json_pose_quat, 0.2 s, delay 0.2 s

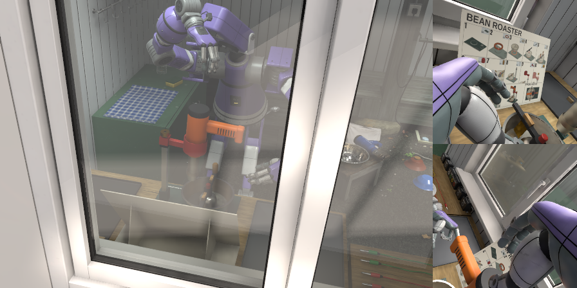R 576 -18 541, 19 10 -98, 71 67 21, 40, tips 15 19 125, 24 74 126, 6 74 125, -10 40 66. L 672 184 219, -21 -83 -52, -97 25 0, 61, tips 16 -9 125, 24 -84 126, 6 -84 125, -10 -40 66. Base. Camera 1942 296 1087, -84 -17 -51, -22 97 5
{"right": {"position": [0.576, -0.018, 0.541], "rotation": [0.068, 0.396, 0.912, 0.086], "gripper": 0.040, "thumb": [0.015, 0.019, 0.125], "index": [0.024, 0.074, 0.126], "middle": [0.006, 0.074, 0.125], "ring": [-0.010, 0.040, 0.066]}, "left": {"position": [0.672, 0.184, 0.219], "rotation": [0.390, 0.535, -0.687, 0.301], "gripper": 0.061, "thumb": [0.016, -0.009, 0.125], "index": [0.024, -0.084, 0.126], "middle": [0.006, -0.084, 0.125], "ring": [-0.010, -0.040, 0.066]}, "base": [0.000, 0.000, 0.000]}

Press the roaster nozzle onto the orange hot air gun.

{"done": true}
